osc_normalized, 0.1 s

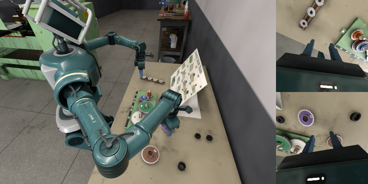R 384 -400 105, 0 1 -100, -7 -100 -1, 50. L 456 88 111, 0 0 -100, -30 -96 0, 50. Base. Camera 127 -709 687, 26 70 -66, 93 -38 -3

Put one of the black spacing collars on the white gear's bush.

[0.009, -0.156, -0.007, 0.004, 0.012, 0.014, 0.10, 0.000, 0.000, 0.000, 0.000, 0.000, 0.000, 0.10, 0.000, 0.000, 0.000]
